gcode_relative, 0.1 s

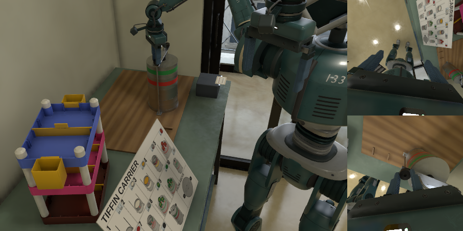R 125 -649 296, -1 -1 -100, -30 -95 1, 27. L 352 15 586, 0 0 -100, 0 -100 0, 110. Base. Camera 889 318 916, -53 -60 -60, -74 67 -1

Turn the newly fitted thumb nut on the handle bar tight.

T1 G91 G1 X-0.4 Y0.6 Z0.2 A-0.1 B-0.1 C-2.7 S25.6
